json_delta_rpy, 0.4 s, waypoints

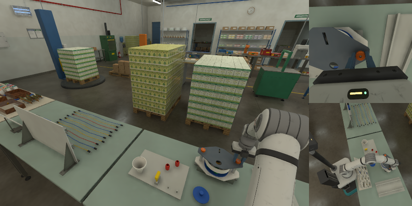R 609 -250 161, 0 0 -100, -24 -97 0, 29. Base. Camera 14 164 838, 87 14 -48, 15 -99 0

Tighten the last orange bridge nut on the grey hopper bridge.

{"arm": {"position": {"x": 0.2, "y": 0.0, "z": -0.2}, "rotation": {"roll": 0.0, "pitch": 0.0, "yaw": 0.1}, "grip": 0.40}, "base": {"forward": -0.1, "left": 0.0, "turn_left": 0.0}}
